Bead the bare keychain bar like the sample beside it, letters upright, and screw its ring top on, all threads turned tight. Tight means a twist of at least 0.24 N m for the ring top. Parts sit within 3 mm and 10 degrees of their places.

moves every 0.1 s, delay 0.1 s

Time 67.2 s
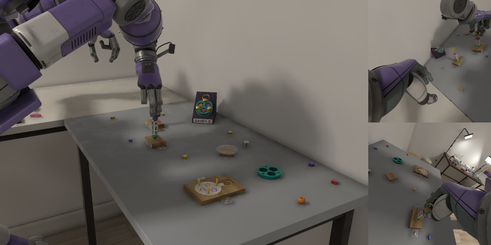C520 R480581491500600499516499401006t515536625i524557626m507556625r490543556e468504450 L431556563500600500400500491036t515479625i524428625m506428625r490460566e338536566

R500500500500489500500t500499500i500501500m501500500e505502495
R500500500500472500500m501501500
R500501499500456501500t500499500i500502500m501502500e510496482
R499500500500449501500t500498500i500502500m500503500e516500475
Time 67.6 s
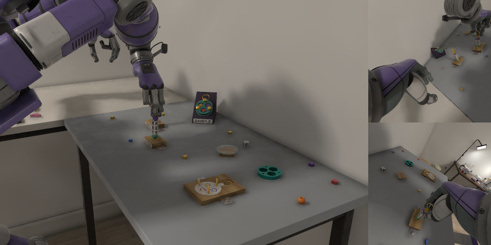C520 R480581491500600499543499410009t515534625i524559626m507557625r490543556e469503447 L431556563500600500400500491036t515479625i524428625m506428625r490460566e338536565

R499500500500447500500t500497500i500503500m500504500e521505469
R500500500500448500500t500496499i500504499m499505500r500498504e521508466
R500500499500448500500t500498499i500503499m499503500r500499505
R499500499500447500500t500500499i500501499r500499505e519507456
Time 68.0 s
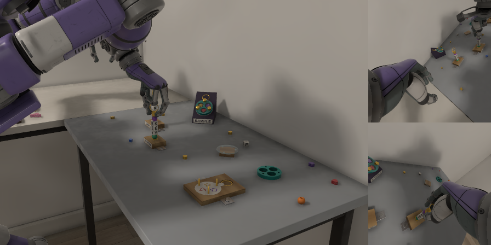C520 R480581490500600499594500466016t515531625i524562626m507562625r490542558e476505435 L431556563500600500400500491036t515479625i524428625m506428625r490460566e338536565

R500499499500447500500r500499505
R500501499500447500500r500499505
R501501499500446501500r500499504
R501501499500447501500
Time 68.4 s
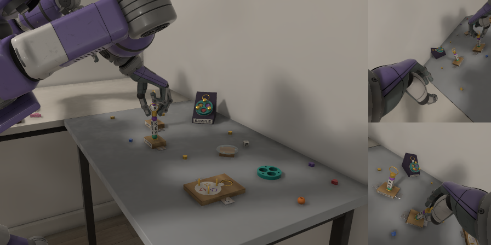C520 R479581490500600499591500542016t515531624i524563625m506562625r490541565e483508416 L431556563500600500400500491036t515479625i524428625m506428625r490460566e338536565

R501500499500448501500e504514453
R501500499500453500500
R502500500500457500500
R502501500500459501500
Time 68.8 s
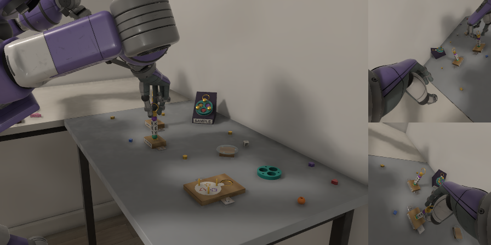C520 R479581490501600499541501591016t515531624i524563625m506562625r490540566e485514397 L431556563500600500400500491036t515479625i524428625m506428625r490460566e338536565

R502500501501461501500
R502499501501461501500e506526497
R502500500500458500500e510543505 Le500499500
R501501500499454500500e510546515
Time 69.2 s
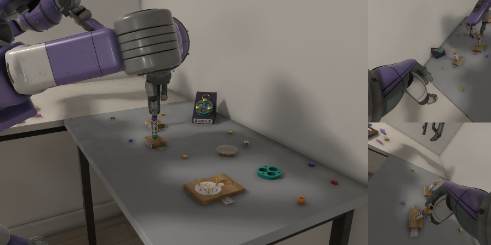C520 R480581490500600500485500599016t515531624i524563625m506562625r490540566e487521393 L431556563500600500400500491036t515479625i524428625m506428625r490460566e338537566

R501501500500450500500
R500502500500448500500
R500500501500447500500e502510546
R500500501499446500500
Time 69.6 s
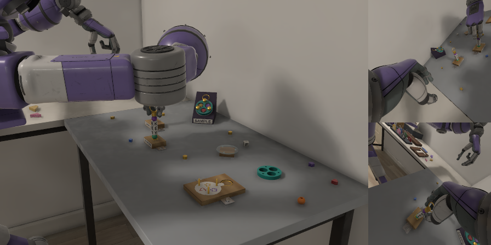C520 R480581490500600500423500564016t515531624i524563625m506562625r490540566e490536403 L431556563500600500400500491036t515479625i524428625m506428625r490460566e338536566

R500500501499445499500e495497555
R500501501500446499500e492493554
R500500501500447499500
R500500501499446499500e485488547
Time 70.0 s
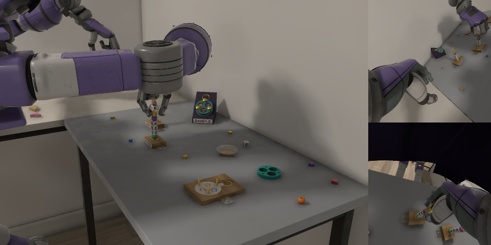C520 R480581490499600501400499491016t515531624i524563625m506562625r490540566e489536423 L431556563500600500400500491036t515479625i524428625m506428625r490460566e338536566

R500500501499447498500e483473541
R500499501499446498500e481468535 Le499498499
R501499500499459499500 L500500500
R501498500500478499500e494489511
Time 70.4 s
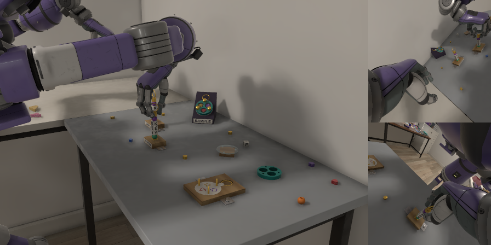C520 R480581491499600500434499425016t515531624i524563625m506562625r490540566e482529440 L431556563500600500400500491036t515479625i524428625m506428625r490460566e339537566

hold
hold
hold
R500501500500503500500t500504500i499496500m500495500
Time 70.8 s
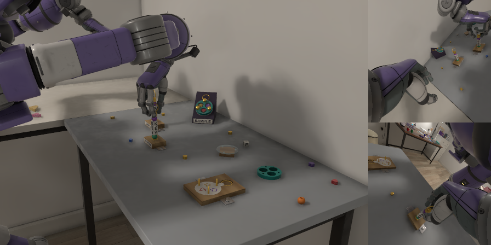C520 R480581491500600500443500418016t515531624i524563625m506562625r490540566e481526443 L431556563500600500400500491036t515479625i524428625m506428625r490460566e339537566

R501502500500506500500
R501501500500511500500t500504500i500496500m500495500
R500501500500519500500t500504500i500496500m500495500
R500501499500534500500t500499500i500496500m501500500e509503483
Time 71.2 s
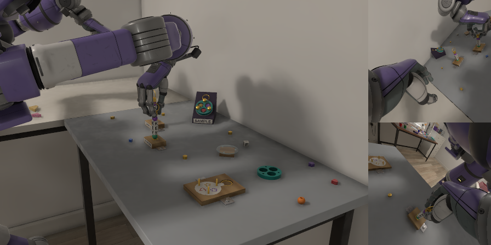C520 R480581491500600500433500426009t515534624i524559625m506558626r490540566e481527442 L431556563500600500400500491036t515479625i524428625m506428625r490460566e339537566

R501500499500548500500t500501500i500499500m500499500
R501500499500554500500t501508498i499499499m500496498r500500499e515498461 Le499499500
R500501499500557500500t502515495i499497498m499492496r500500497
R500500499501557500500t503518494i498493497m499491496e512493447 Le500500501
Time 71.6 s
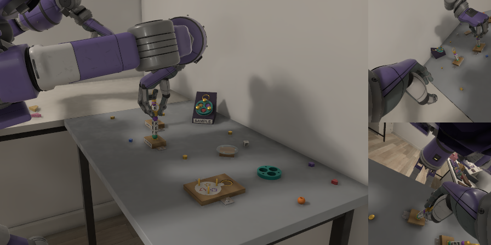C520 R480581490500600499401500484007t514535624i524557625m506558626r490540565e486527431 L431556563500600500400500491036t515479625i524428625m506428625r490460566e338536566

R500499499501557500500t503515494r500500497
R500499499501557500500t503514495i499492497r500500497e503487447
R500499499501557500500i499492497m500491496
R500499499501555499500r500500497e492472460
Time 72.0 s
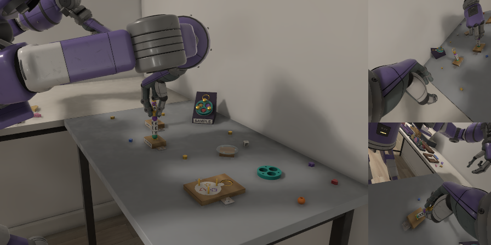C520 R480581490500600499421501562005t515537624i524557625m506557625r490540561e489524410 L431556563500600500400500491036t515479625i524428625m506428625r490460566e338536566

R499499500501553499500r500501497
R498498500502545500500
R498499500502534500500e483459498
R499499500501529500500r500501498
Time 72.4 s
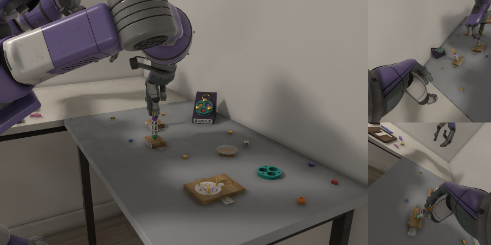C520 R480581490500600500479500598005t515537624i524557624m506557625r490541558e484511397 L431556563500600500400500491036t515479625i524428625m506428625r490460566e338536566

R500499500500528500500e474451519
R500499499499526500500e481468515
R499499499499524500500e491486508
R499500500500523500500e500500501
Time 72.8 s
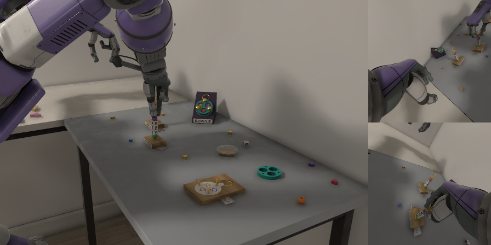C520 R480581490500600499517501598005t515537624i524557624m506557625r490542556e476494403 L431556563500600500400500491036t515479625i524428625m506428625r490460566e338536566

R500500501501523500500e505508499
R500499501501524500500e509513499
R500500501500534500500e514521506
R500500501500546500500e517528518
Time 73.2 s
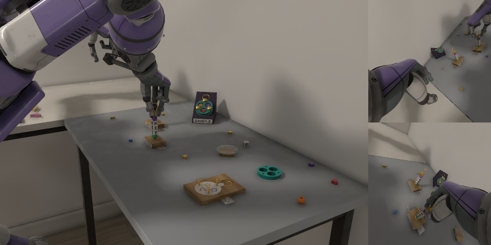C520 R480581490500600499550500586005t515537624i524557624m506557625r490542556e477496403 L431556563500600500400500491036t515479625i524428625m506428625r490460566e338536566

R500500501500554499500e517533533
R500500501500558499500e510527546
R500500501500557500500
R499500501500556500500
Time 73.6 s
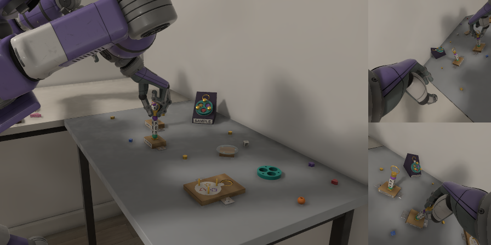C520 R480581490500600500596500527005t515537624i524556624m506557625r490542556e483508415 L431556563500600500400500491036t515479625i524428625m506428625r490460566e338536566

R499500501500557500500e488504549
R499500501499556500500e485501544
R500500501499556500500e485502538
R500500500499556500500e487505532
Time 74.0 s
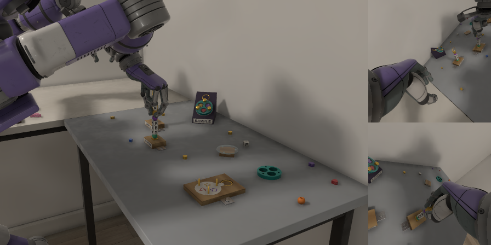C520 R480581490500600500585500448005t515537624i524556624m506557625r490542556e479510434 L431556563500600500400500491036t515479625i524428625m506428625r490460566e338536566

R500500500500550500500e487501526
R500500500500543500500e487495519
R500500500500537500500e476479521
R500500501500526500500e474476518
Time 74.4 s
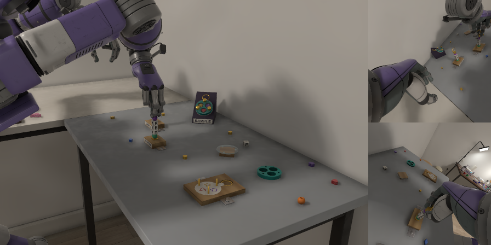C520 R480581490500600499532499405005t515537624i524556624m506557625r490542556e474510445 L431556563500600500400500491036t515479625i524428625m506428625r490460566e338536566

R501499501501511499500
hold
hold
hold
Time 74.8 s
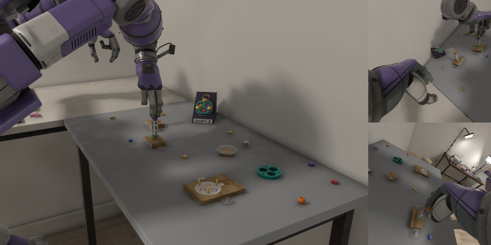C520 R480581491501600500516500401005t515537624i524556624m506557625r490542556e468504450 L431556563500600500400500491036t515479625i524428625m506428625r490460566e338536566

R499499501500495500500t503513496i498494498r500501499
R499498500500488500500t501506498i499497499m500496498e506502494
R500498500500473500500t499500500i501500500m500501500r500499500
R500500499500458501500t499499500i500501500r500499501e509496484
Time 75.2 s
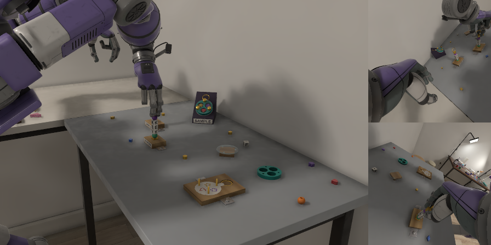C520 R480581491500600500528500404006t515536624i524557625m507557625r490543556e469504449 L431556563500600500400500491036t515479625i524428625m506428625r490460566e338536566

R499500499499449500500t499499500i500502500m500502500e514499477
R499500499500449500500t499498500i500502500m500503500e519504471
R500500500500449500500m500503500e521508467
R500500500500448500500t500499499
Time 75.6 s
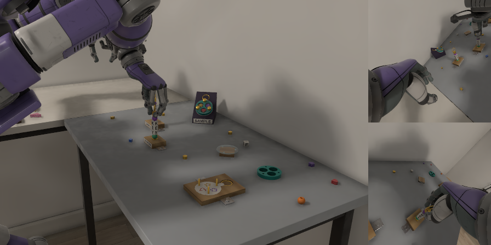C520 R480581490500600499585500447011t515533624i524560625m506560625r490542557e474504439 L431556563500600500400500491036t515479625i524428625m506428625r490460566e338536566

R500500500500449500500e519507458
R500499499500448500500
R500500499500449501500
R500501499500448501500
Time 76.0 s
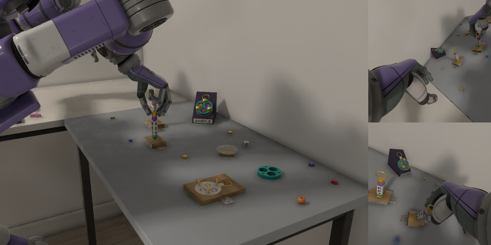C520 R480581490500600499598500519013t515533623i525560625m506561625r490542557e482507423 L431556563500600500400500491036t515479625i524428625m506428625r490460566e338536566

R501501499500448500500t500500501m500502500r500500502
R501500499500448500500i499501500r500499504e505514451
R501500499500453501500t500499501r500499505
R502500499500457501500i499502500r500499505
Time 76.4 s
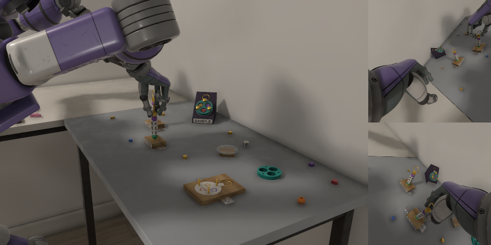C520 R479581490501600499559500581014t515532624i524561625m506562625r490541559e485512402 L431556563500600500400500491036t515479625i524428625m506428625r490460566e338536566

R502501500500459501500r500499505e500507482
R502500500500460501500
R502500501500461500500r500500503e506524495
R501500501500459500500e511546501
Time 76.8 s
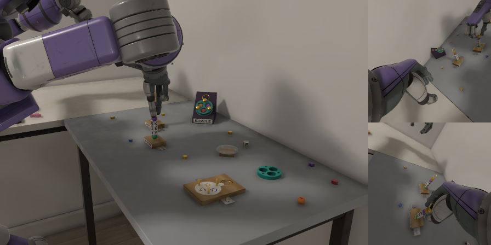C520 R480581490500600499503501600015t514532624i523562625m506563625r490540565e485516393 L431556563500600500400500491036t515479625i524428625m506428625r490460566e338536566

R501501500500455500500r500500501e510548511
R501501500500452501500 Le499498499
R501501501500449500500
R500502501500447500500
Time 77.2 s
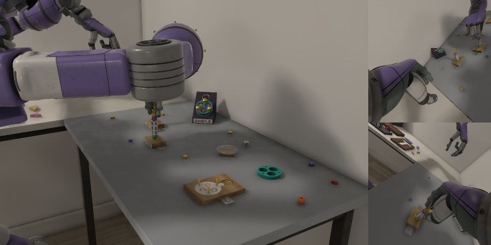C520 R480581490500600499442501582016t514532624i523562625m506563625r490540566e489533398 L431556563500600500400500491036t515479625i524428625m506428625r490460566e338535565

R500498501500447500500e500505548
R500500501499448500500
R500500501500448499500e493494551
R500500501500460499500
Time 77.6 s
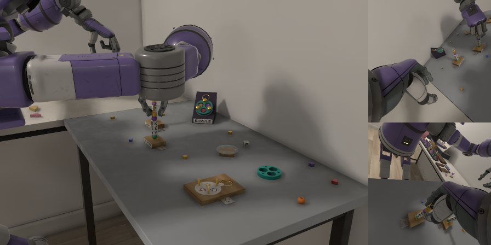C520 R480581490499600500402499520016t514532624i523562625m506563625r490540566e490537416 L431556563500600500400500491036t515479625i524428625m506428625r490460566e338536566

R500499500499480499500
R501500500
hold
R500500500500500499500t501501500i500501500m500499500
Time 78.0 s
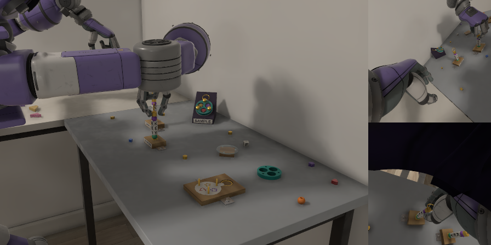C520 R480581490499600500400499493016t514532624i523562625m506563625r490540566e488536426 L431556563500600500400500491036t515479625i524428625m506428625r490460566e338536566

R500500500500501499500t501505500i500496500m500495500
R500501500500504499500
R500501500500509500500t500505500m500495500
R500501499500515500500t500501500i501500500m500499500
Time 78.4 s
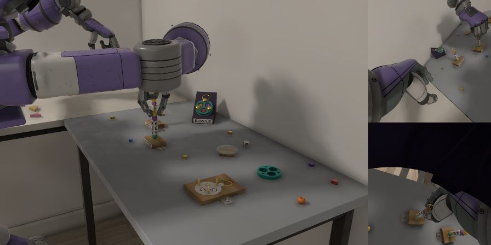C520 R480581490500600499400500497010t515535625i524560625m506559626r490540566e488536426 L431556563500600500400500491036t515479625i524428625m506428625r490460566e338536566

R501501499500527500500t501507497i500498499m500497498r500500499e505498473
R501501499500542500500t502514495i499495498m499494496r500500497
R500500499501553500500t502517494i498492498m499491496e504494448
R500499499501555500500t502515495i498492498r500500497
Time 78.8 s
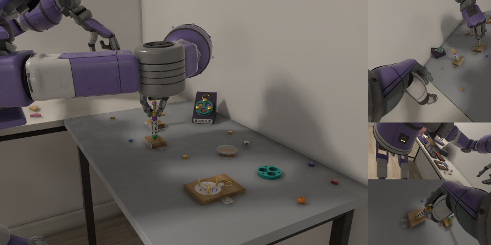C520 R480581490500600499409501542006t515538624i524559625m506558625r490540564e490536415 L431556563500600500400500491036t515479625i524428625m506428625r490460566e338536566

R500499499501556500500r500500497
R499500500501554500500i498492497e495479463 Le500501500
R499499500501550500500t504514495m500493497r500500497e493470475
R499499500501545500500r500500497
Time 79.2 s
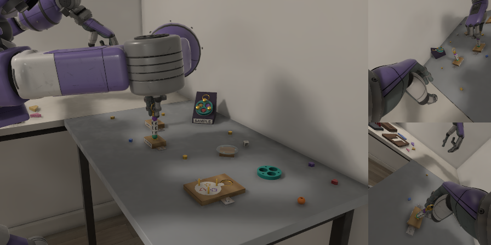C520 R480581490500600499466501594005t514538624i523558625m506557625r490540561e489530396 L431556563500600500400500491036t515479625i524428625m506428625r490460566e338535565

R499499500501541500500e493473494
R499500500500540500500r500501497e498490501
R499500500500543500500e503509509
R500499501501546500500e505511518
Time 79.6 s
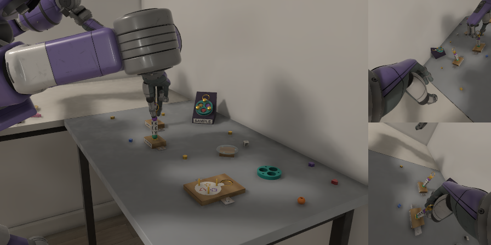C520 R480582490500600499525501597005t514538624i523558625m506557625r490541557e487521393 L431556563500600500400500491036t515479625i524428625m506428625r490460566e338536566

R500499501501552499500r500501499
R500499502500554499500
R500500502500557500500e498490554
R500500501500556500500e493487556
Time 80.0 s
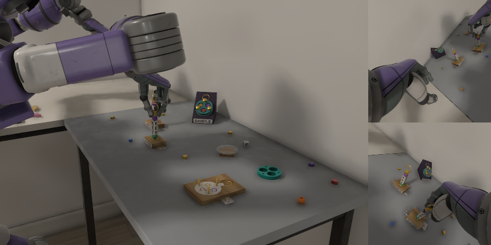C520 R480581490500600500584500554005t514538624i523558625m506557625r490542556e488523405 L431556563500600500400500491036t515479625i524428625m506428625r490460566e338536566

R500500501499556499500e489488557
R500500501499556499500e483481554
R500500501499556500500e478475548
R500499500499556500500e478481542
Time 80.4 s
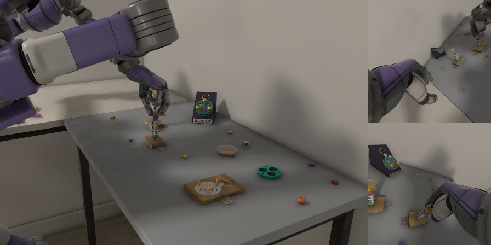C520 R480582490500600500597500477005t514538624i523558625m506557625r490542556e484517427 L431556563500600500400500491036t515479625i524428625m506428625r490460566e338536566

R500499500500556500500e481490535
R500500500500554500500e482492530
R501500501500545500500e486496523
R500500500499539500500e482488520
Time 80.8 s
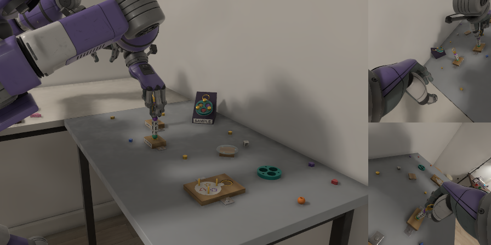C520 R480581490500600500552500415005t514538624i523558625m506557625r490542556e476511442 L431556563500600500400500491036t515479625i524428625m506428625r490460566e338536566

R500500500500533500500e474476520
R501499501501520499500t505514495r500501500e478479514
hold
hold
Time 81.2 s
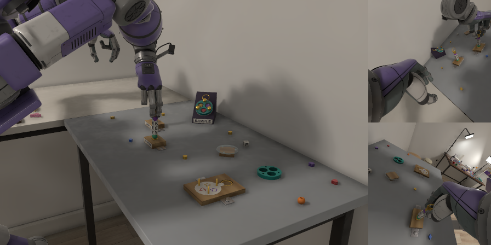C520 R480581491501600500516500401005t515538624i523558625m506557625r490543556e468504450 L431556563500600500400500491036t515479625i524428625m506428625r490460566e338536566

hold
hold
R499499500500496500500t503510497i499494498m500496498e503502499
R499499500500488500500t501503499i500498499m500499499e506502494
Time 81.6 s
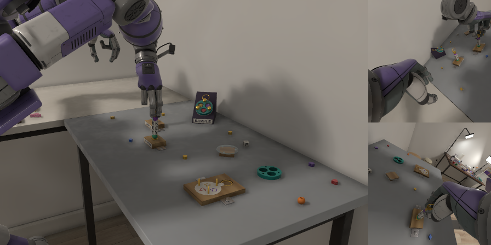C520 R480581491500600500517500401005t515538624i523559625m506557625r490543556e468504450 L431556563500600500400500491036t515479625i524428625m506428625r490460566e338536566

R500499499500472500500t500499500i500501500m500501500
R500499499499457500500t499499500i500501500m500502500e509495482
R499499500499449500500t499498500i499502500m500502500e515500476
R499500500500448501500t499498500i499502500m500503500e522508470
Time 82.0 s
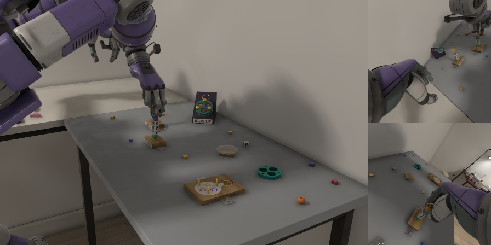C520 R480581490500600499560499420009t516535624i524561625m506558625r490543556e470503445 L431556563500600500400500491036t515479625i524428625m506428625r490460566e338536566

R499500500500448501500e524511464
R500500499500448500500i500501500e524514460
R500500499500447500500t500499500i500499500m500501500
R500500499500447500500
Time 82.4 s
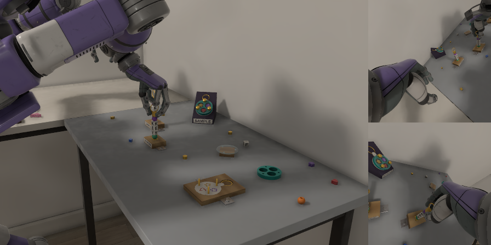C520 R480581490500600499599500483013t515534624i523563625m506561625r490543556e479507431 L431556563500600500400500491036t515479625i524428625m506428625r490460566e338536566

R500500500500447500500e511502450
R501500499500448500500r500499502
R501500499500447501500t500499500r500498504
R501501499500448501500i501500500m500501500r500499505e504513453
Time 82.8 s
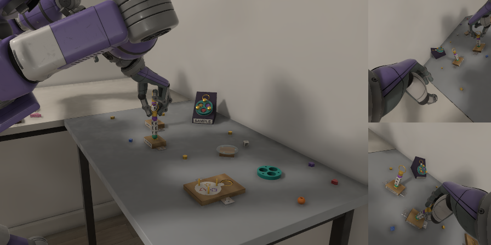C520 R479581490501600499583500557013t515533624i523562625m506561625r490542557e484509411 L431556563500600500400500491036t515479625i524428625m506428625r490460566e338536566

R501500499500451501500t500499500r500499505
R502500500500455501500t500499500r500499505
R502500500500459501500r500499504
R502500500501461501500r500499503
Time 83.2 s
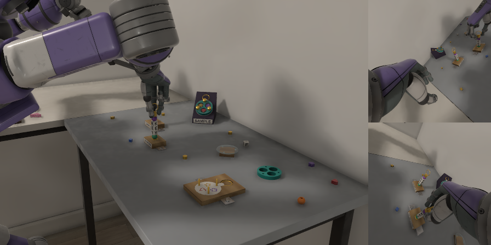C520 R480581490500600499526501596015t515532624i524562625m506562625r490541563e485514395 L431556563500600500400500491036t515479625i524428625m506428625r490460566e338536566

R502500501501463500500
R502500501500461500500i500501500
R501501500500458500500
R500501500500454500500
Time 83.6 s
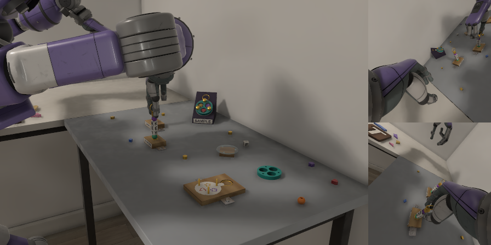C520 R480581490500600499471501596015t515532624i524562625m506562625r490540566e487522394 L431556563500600500400500491036t515479625i524428625m506428625r490460566e338536565

R500501500500451500500
R500500501499448500500e504515543
R500500501499446500500 Le499501500
R500500501500445500500
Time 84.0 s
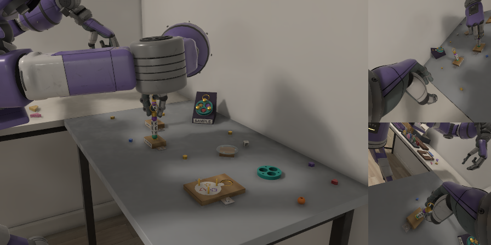C520 R480581490500600499416500554016t515532624i524563625m506562625r490540566e490532406 L431556563500600500400500491036t515479625i524428625m506428625r490460566e338536566

R500499501500445500500
R500501501499454500500e491501546
R500500501499475499500
hold
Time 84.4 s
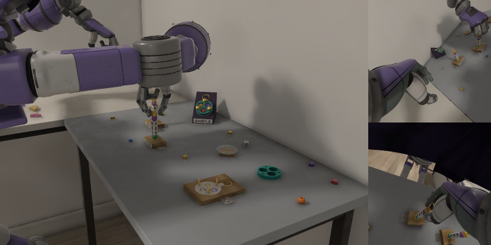C520 R480581491499600500401499487016t515532624i524563625m506562625r490540566e488534426 L431556563500600500400500491036t515479625i524428625m506428625r490460566e338536566

hold
hold
R501501501500502499500t500504500i500495500m500496500
R500502500500505499500
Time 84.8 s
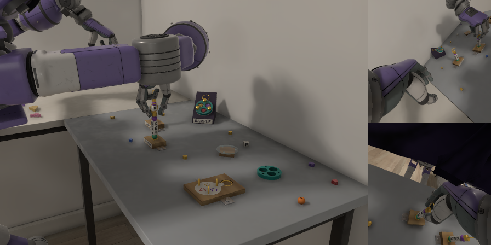C520 R480581490500600500401500485016t515532624i524563625m506562625r490540566e487533428 L431556563500600500400500491036t515479625i524428625m506428625r490460566e338536566

R500501499500511500500t500504500i500495500m500496500
R500500499500519500500t500504500i500494500m500496500
R500500500500534500500t500499500i500499500m500496500e506497468
R500501499500548500500t501504499i499498499m500499499
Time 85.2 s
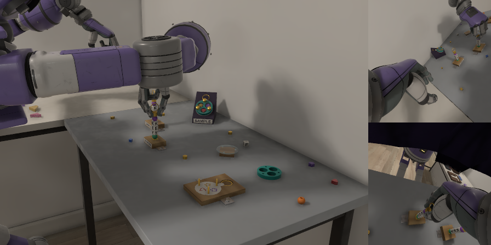C520 R480581490501600499400501507008t514535625i524557626m506558625r490540566e488534424 L431556563500600500400500491036t515479625i524428625m506428625r490460566e338536566

R501500498501555500500t502511496i498496498m500497498r500501498e504492446
R501500499501557500500t503519493i498494497m500494496r500500497
R500500500501557500500i499494498m500492496
R499499500501553500500t504516495i499493498m499491496r500500497e493474466
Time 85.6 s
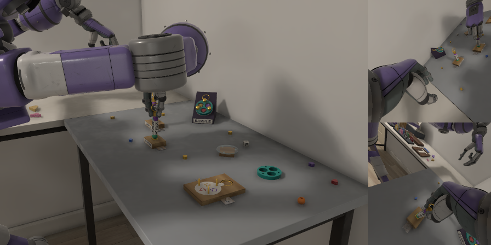C520 R480582490500600499435501576005t513537624i523556625m506559625r490540563e490531404 L431556563500600500400500491036t515479625i524428625m506428625r490460566e338536566

R499499500501547500500t504515495i499493498r500500497e490463478
R499499500501541500500m499490496
R499499499501538500500r500500497e492475494
R499499499500537500500e498493498
